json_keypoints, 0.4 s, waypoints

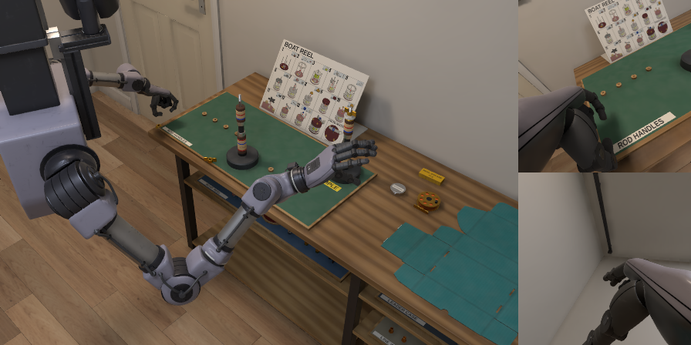R 684 -318 495, 92 -36 -18, 16 -9 98, 96, tips 15 -12 123, 26 105 124, 5 106 125, -16 106 122, -40 102 103. L 399 647 87, 5 -23 -97, -93 -37 4, 17, tips 16 -24 108, 23 -69 109, 5 -43 74, -11 -40 66, -27 -37 60. Base. Camera 94 -1194 1369, 26 71 -66, 93 -36 -1
{"right": {"points": [574.4, -275.0, 517.2, 674.7, -312.9, 438.0, 693.8, -323.0, 552.0], "thumb": [15.0, -12.1, 123.1], "index": [25.9, 105.5, 124.4], "middle": [5.0, 106.4, 125.3], "ring": [-16.1, 106.2, 121.7], "little": [-39.7, 102.0, 103.2]}, "left": {"points": [392.9, 674.8, 204.2, 381.7, 640.4, 88.2, 416.1, 654.2, 86.8], "thumb": [15.6, -24.1, 108.3], "index": [22.9, -68.8, 109.3], "middle": [5.0, -43.4, 74.4], "ring": [-11.3, -40.0, 66.5], "little": [-26.9, -37.0, 59.5]}, "base": [0.0, 0.0, 0.000]}

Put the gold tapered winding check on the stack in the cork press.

{"right": {"points": [574.5, -275.0, 517.3, 674.9, -312.9, 438.1, 693.9, -323.0, 552.1], "index": [25.9, 105.4, 124.4], "ring": [-16.1, 106.2, 121.8]}, "left": {"points": [359.4, 731.3, 152.5, 348.1, 718.7, 32.2, 381.9, 735.2, 33.2], "thumb": [15.5, -24.3, 108.0], "index": [22.8, -69.0, 109.3], "middle": [5.0, -43.6, 74.9], "ring": [-11.3, -39.3, 66.2], "little": [-27.3, -37.3, 59.2]}, "base": [-0.1, 0.0, 0.000]}
